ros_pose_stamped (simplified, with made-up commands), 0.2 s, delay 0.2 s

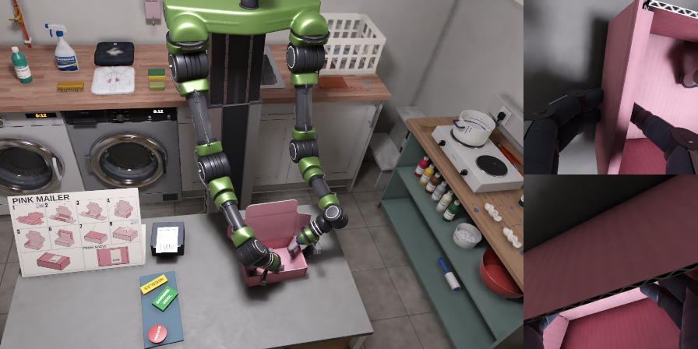R 592 -35 22, -38 10 -92, -38 -92 5, 59, tips 0 -39 145, 12 37 146, -12 38 146. L 577 102 30, 3 -23 -97, 0 -97 23, 17, tips 0 20 145, 12 -14 145, -12 -15 145. Base. Camera 1364 -410 1354, -66 27 -70, 28 95 9
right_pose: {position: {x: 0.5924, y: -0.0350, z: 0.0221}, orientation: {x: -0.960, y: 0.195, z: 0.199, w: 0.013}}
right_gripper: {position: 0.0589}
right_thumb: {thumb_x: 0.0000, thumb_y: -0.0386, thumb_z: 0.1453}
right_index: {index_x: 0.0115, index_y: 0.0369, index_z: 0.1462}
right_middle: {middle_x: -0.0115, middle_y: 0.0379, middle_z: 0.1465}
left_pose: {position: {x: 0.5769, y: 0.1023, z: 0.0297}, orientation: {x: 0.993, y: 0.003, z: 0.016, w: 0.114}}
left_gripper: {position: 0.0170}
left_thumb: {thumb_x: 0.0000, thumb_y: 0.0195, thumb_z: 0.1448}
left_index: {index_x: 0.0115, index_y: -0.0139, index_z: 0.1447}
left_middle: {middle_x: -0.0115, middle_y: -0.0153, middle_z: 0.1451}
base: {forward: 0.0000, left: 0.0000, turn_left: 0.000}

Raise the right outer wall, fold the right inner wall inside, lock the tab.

right_pose: {position: {x: 0.5906, y: -0.0356, z: 0.0096}, orientation: {x: -0.961, y: 0.189, z: 0.199, w: 0.018}}
right_gripper: {position: 0.0568}
right_thumb: {thumb_x: 0.0000, thumb_y: -0.0392, thumb_z: 0.1459}
right_index: {index_x: 0.0115, index_y: 0.0323, index_z: 0.1477}
right_middle: {middle_x: -0.0115, middle_y: 0.0377, middle_z: 0.1466}
left_pose: {position: {x: 0.5769, y: 0.1077, z: 0.0299}, orientation: {x: 0.982, y: 0.006, z: 0.011, w: 0.189}}
left_gripper: {position: 0.0000}
left_thumb: {thumb_x: 0.0000, thumb_y: -0.0094, thumb_z: 0.1304}
left_index: {index_x: 0.0115, index_y: 0.0014, index_z: 0.1385}
left_middle: {middle_x: -0.0115, middle_y: 0.0021, middle_z: 0.1380}
